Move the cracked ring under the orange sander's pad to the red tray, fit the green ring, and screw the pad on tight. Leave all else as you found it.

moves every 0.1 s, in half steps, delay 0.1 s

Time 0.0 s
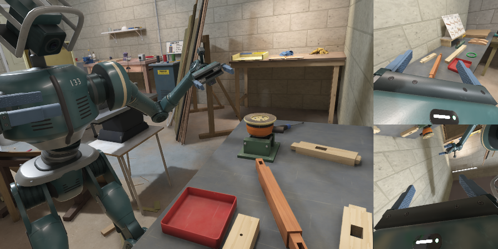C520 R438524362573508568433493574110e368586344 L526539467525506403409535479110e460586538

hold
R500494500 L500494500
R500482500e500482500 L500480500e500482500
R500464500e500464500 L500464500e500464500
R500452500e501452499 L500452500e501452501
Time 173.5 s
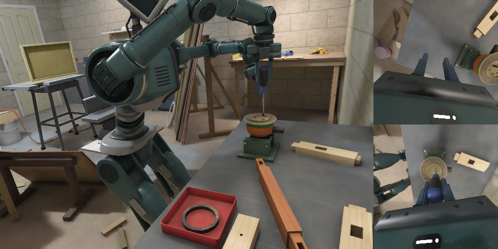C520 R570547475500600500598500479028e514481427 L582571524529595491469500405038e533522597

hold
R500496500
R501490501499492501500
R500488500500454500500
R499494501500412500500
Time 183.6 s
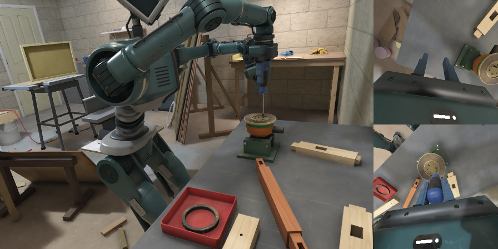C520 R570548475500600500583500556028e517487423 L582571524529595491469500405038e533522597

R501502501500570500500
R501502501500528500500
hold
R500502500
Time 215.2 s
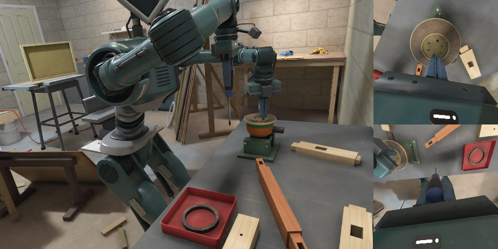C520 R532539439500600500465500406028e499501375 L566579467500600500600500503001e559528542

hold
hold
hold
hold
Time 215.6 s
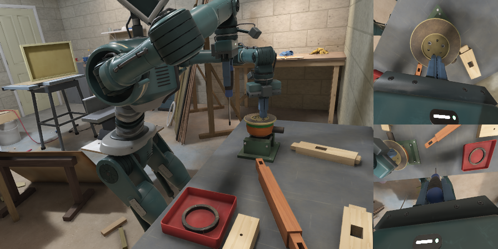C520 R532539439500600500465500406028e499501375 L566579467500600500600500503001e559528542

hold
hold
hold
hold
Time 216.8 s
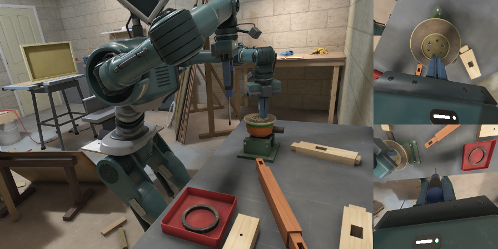C520 R532539439500600500465500406027e499501375 L566579467500600500600500503001e559528542

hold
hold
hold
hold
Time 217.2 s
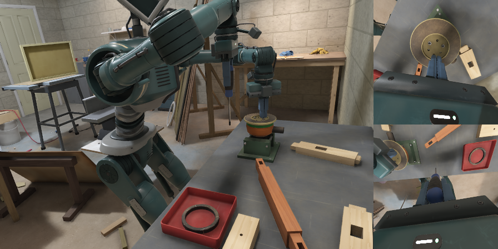C520 R532539439500600500465500406027e499501375 L566579467500600500600500503001e559528542

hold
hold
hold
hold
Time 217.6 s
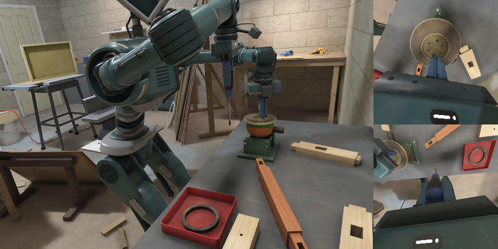C520 R532539439500600500465500406027e499501375 L566579467500600500600500503001e559528542

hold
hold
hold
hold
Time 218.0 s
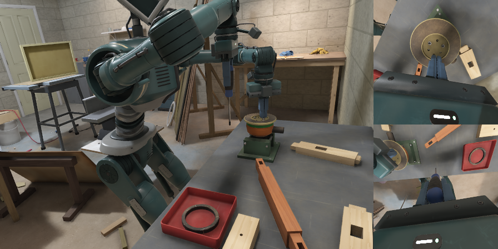C520 R532539439500600500465500406027e499501375 L566579467500600500600500503001e559528542

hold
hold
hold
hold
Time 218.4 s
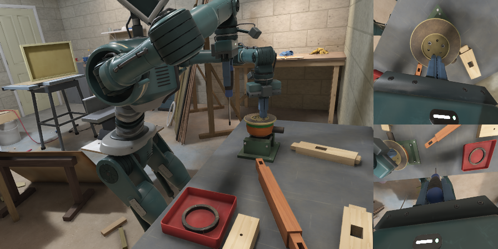C520 R532539439500600500465500406027e499501375 L566579467500600500600500503001e559528542

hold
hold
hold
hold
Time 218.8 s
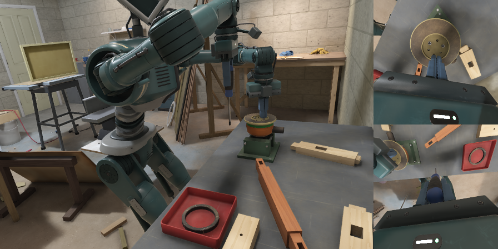C520 R532539439500600500465500406027e499501375 L566579467500600500600500503001e559528542

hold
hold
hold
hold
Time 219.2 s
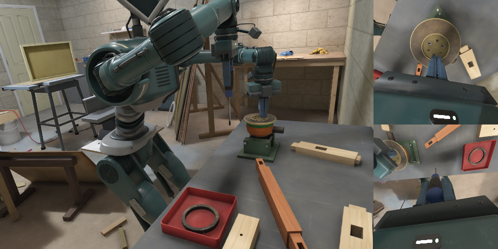C520 R532539439500600500465500406027e499501375 L566579467500600500600500503001e559528542

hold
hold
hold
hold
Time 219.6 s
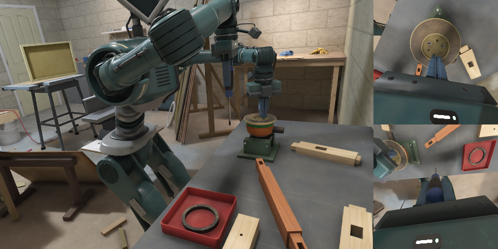C520 R532539439500600500465500406027e499501375 L566579467500600500600500503001e559528542

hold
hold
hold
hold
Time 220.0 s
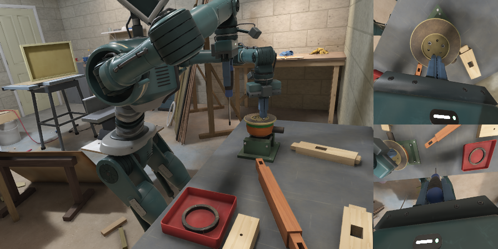C520 R532539439500600500465500406027e499501375 L566579467500600500600500503001e559528542

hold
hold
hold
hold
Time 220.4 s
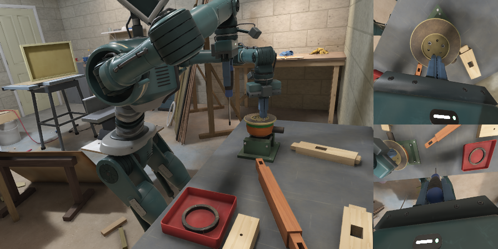C520 R532539439500600500465500406027e499501375 L566579467500600500600500503001e559528542

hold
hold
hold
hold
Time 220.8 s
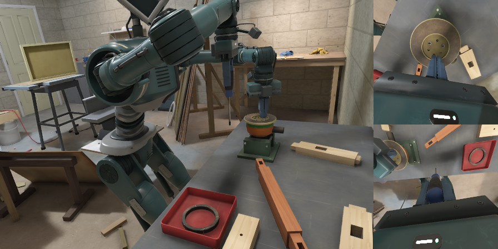C520 R532539439500600500465500406027e499501375 L566579467500600500600500503001e559528542

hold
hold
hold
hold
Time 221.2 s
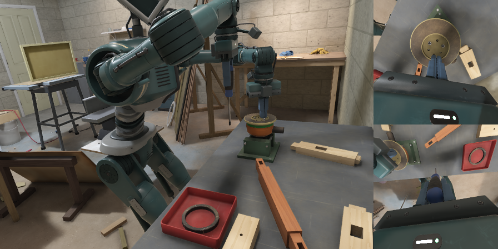C520 R532539439500600500465500406027e499501375 L566579467500600500600500503001e559528542

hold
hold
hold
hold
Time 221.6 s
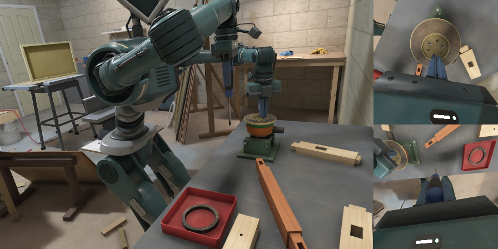C520 R532539439500600500465500406027e499501375 L566579467500600500600500503001e559528542

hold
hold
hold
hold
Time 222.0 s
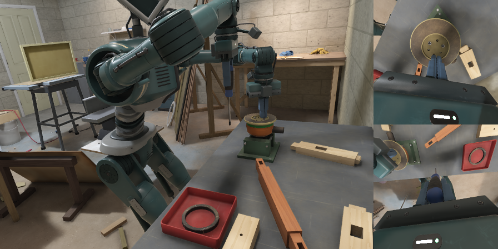C520 R532539439500600500465500406027e499501375 L566579467500600500600500503001e559528542

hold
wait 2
L500500500500500500515
L501500499
hold
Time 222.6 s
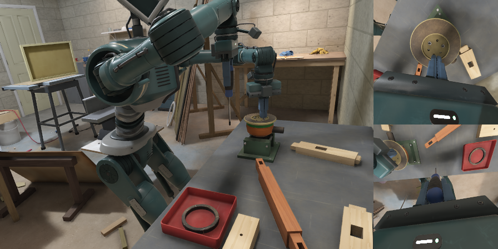C520 R532539439500600500465500406027e499501375 L566579467500600500600500503001e559528542

hold
hold
hold
hold
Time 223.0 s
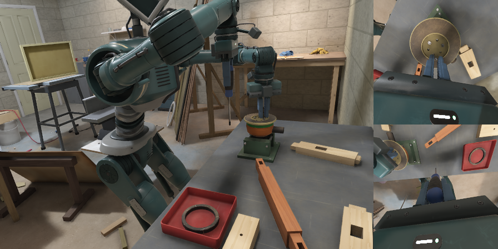C520 R532539439500600500465500406027e499501375 L566579467500600500600500503016e559528542

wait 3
L500504500500500500497
L500508500
L500510500
L500508500
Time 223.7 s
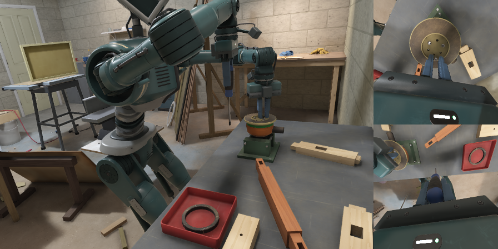C520 R532539439500600500465500406027e499501375 L566580467500600500600500503013e559528542

L500506500
L500506500
hold
hold
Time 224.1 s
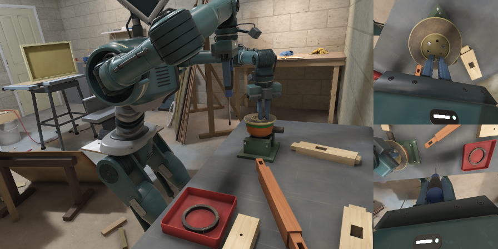C520 R532539439500600500465500406027e499501375 L566581467500600500600500503013e559529542

L500500500500500500487
hold
hold
hold
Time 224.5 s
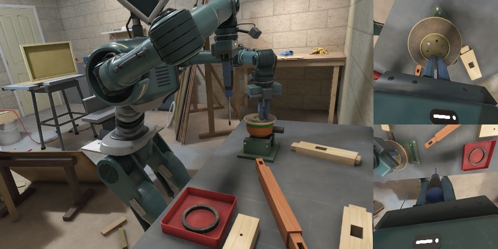C520 R532539439500600500465500406027e499501375 L567581467500600500600500503008e559529542

L500502500500502500500
hold
hold
hold
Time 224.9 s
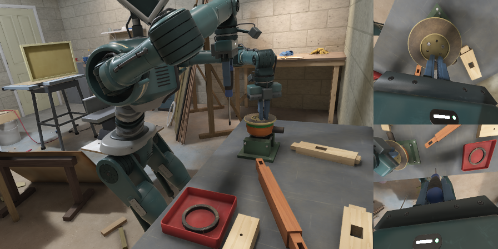C520 R532539439500600500465500406027e499501375 L567581467500600500600500503008e559529542

hold
L499500501
hold
L499500499
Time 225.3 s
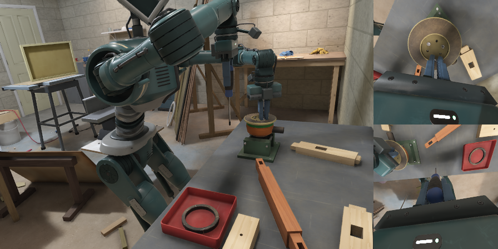C520 R532539439500600500465500406027e499501375 L567581467500600500600500503008e559529542

L499498499
hold
hold
hold
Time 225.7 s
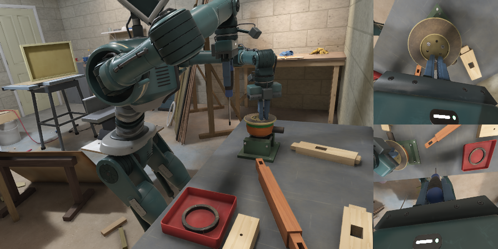C520 R532539439500600500465500406027e499501375 L567581467500600500600500503008e559529542

L499496499
hold
hold
hold
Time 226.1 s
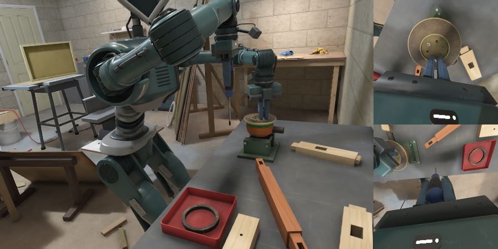C520 R532539439500600500465500406027e499501375 L567581467500600501600500503008e559529542

hold
hold
hold
hold
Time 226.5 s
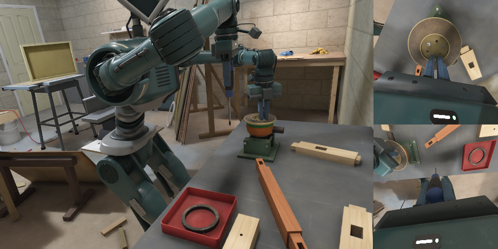C520 R532539439500600500465500406027e499501375 L567581467500600500600500503008e559529542

hold
hold
hold
L499496501500492500500
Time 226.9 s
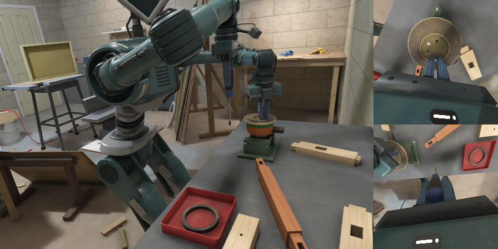C520 R532539439500600500465500406027e499501375 L567581467500600500600500503008e559529542

L499496501500484500500
L499496499500474500500
L499496499500466500500
L499496499500464500500
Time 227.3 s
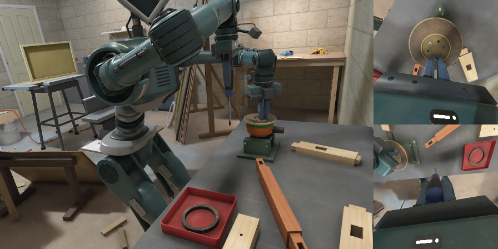C520 R532539439500600500465500406027e499501375 L567581467500600500599500517008e559529542

L497496500497462500500
L497496500499462499500
L497496500500462500500
L499496499500462500500
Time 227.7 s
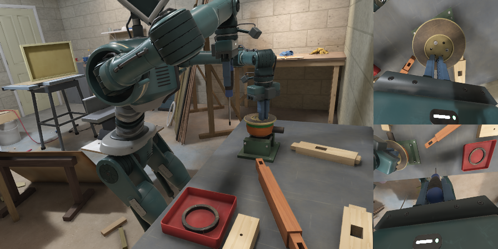C520 R532539439500600500465500406027e499501375 L566581467500600500591500540008e559530542

L499496499500464500500e500494500
L499496499500470500500
L499496499500478500500
hold
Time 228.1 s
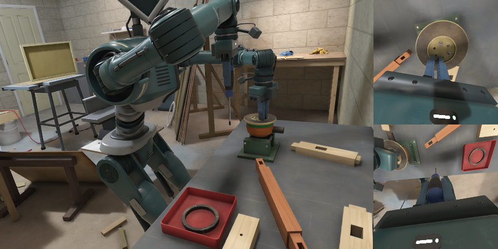C520 R532539439500600500465500406027e499501375 L566581467500600500577500564008e559530542

hold
hold
hold
hold
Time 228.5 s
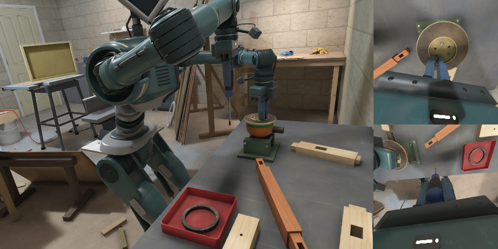C520 R532539439500600500465500406027e499501375 L566581467500600500575500566008e559530542

L499494499
hold
L499492499499500499500
hold
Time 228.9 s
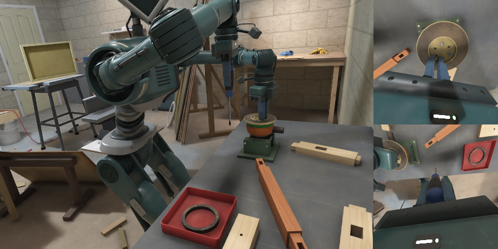C520 R532539439500600500465500406027e499501375 L566581467500600500575500566008e559530542

hold
L499490499
hold
hold
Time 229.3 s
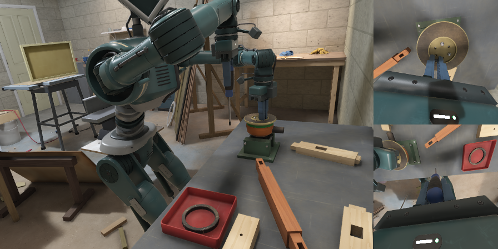C520 R533539439500600500465500406027e499501375 L566581467500600500574500567008e559530542

hold
hold
hold
hold
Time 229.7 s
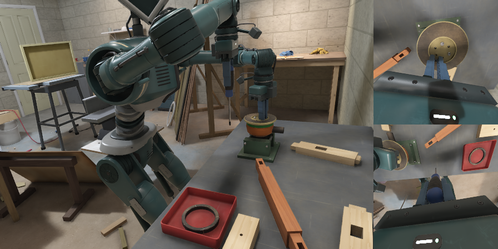C520 R533539439500600500465500406027e499501375 L566580467500600500575500567007e559530542

hold
L500498500
L499500501500502500510
L499500501500502500505
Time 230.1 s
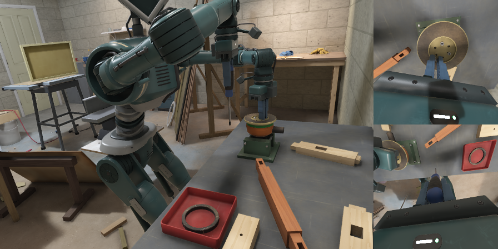C520 R532539439500600500465500406027e499501375 L566580467501600500575500567007e559530542

hold
hold
hold
L500504500
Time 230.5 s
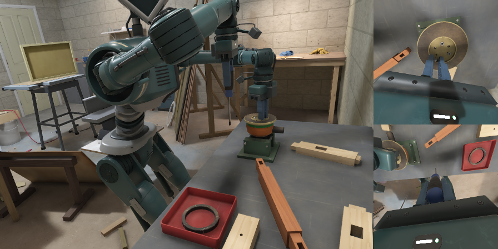C520 R532539439500600500465500406027e499501375 L566580467501600500575500566012e559530542

L500506500
hold
hold
L500500500500500500487
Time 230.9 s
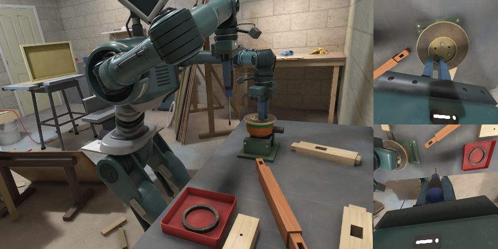C520 R532539439500600500465500406027e499501375 L566581467500600500575500566012e559530542

hold
hold
hold
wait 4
L500498500
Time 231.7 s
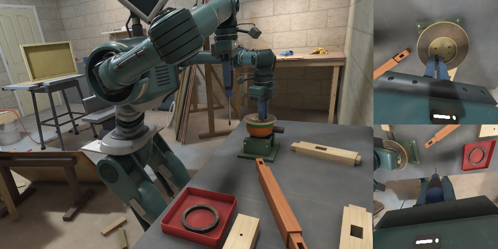C520 R532539439500600500465500406027e499501375 L566581467500600500575500566007e559530542

hold
L500496500
L500494500
hold
L500492500
hold
L500490500
hold
L500488500
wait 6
L500488500500508500500
L501488501500516500500
L501488501500522500500
